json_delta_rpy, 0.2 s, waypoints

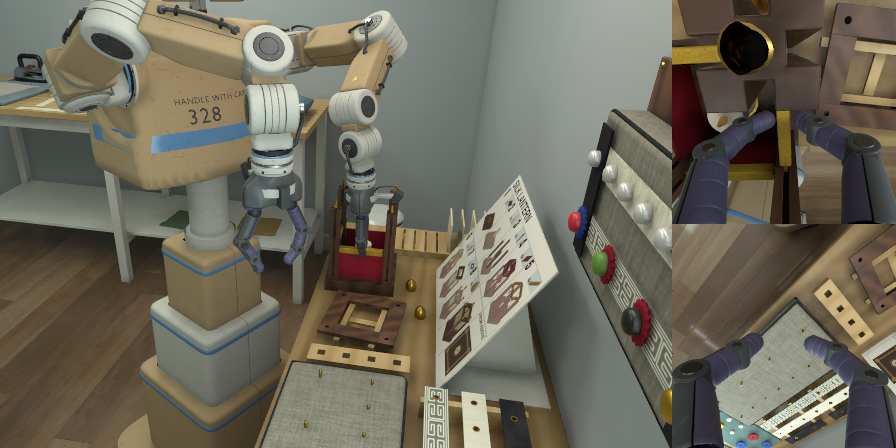R 480 -238 251, -1 0 -100, 29 96 0, 36, tips 0 -26 146, 0 26 146. L 400 107 109, 6 6 -100, 52 -85 -2, 14, tips 0 16 146, 0 -15 146. Base. Camera 1013 -745 668, -57 70 -43, 77 64 3

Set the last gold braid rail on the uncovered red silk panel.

{"right": {"thumb": {"thumb_x": 0.0, "thumb_y": -0.6, "thumb_z": -0.1}, "index": {"index_x": 0.0, "index_y": 0.1, "index_z": -0.1}}, "left": {"position": {"x": -0.1, "y": 0.0, "z": 0.2}, "grip": 0.15, "thumb": {"thumb_x": 0.0, "thumb_y": 2.3, "thumb_z": 0.6}, "index": {"index_x": 0.0, "index_y": -2.2, "index_z": 1.0}}}
